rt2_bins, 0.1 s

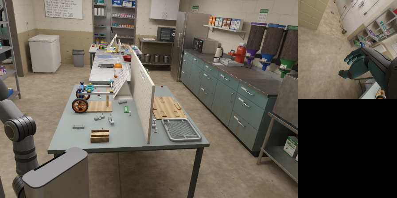R 488 3 295, 0 0 -100, 100 -9 0, 31, tips 12 17 104, 18 61 105, 3 61 105. Base. Camera -680 343 831, 46 -80 -38, -85 -53 8

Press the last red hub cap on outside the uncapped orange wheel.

0 128 128 128 128 128 128 157 128 128 128 128 128 128 128 128 128 124 124 128
